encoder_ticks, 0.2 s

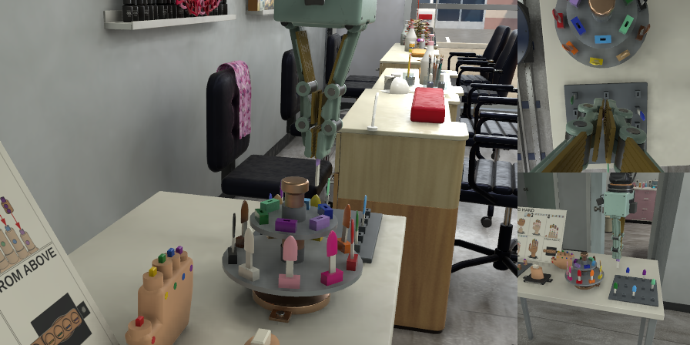R joints 21 30 115 0 34 -101, 659 -240 1021, 1 -1 -100, 99 -16 2, 2. Torso joints 146. Camera 515 586 1215, 26 -93 -28, -96 -27 2
2284,2384,3359,2043,2438,899,2,146

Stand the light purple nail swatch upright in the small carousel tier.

2241,2355,3378,2046,2460,1011,0,146
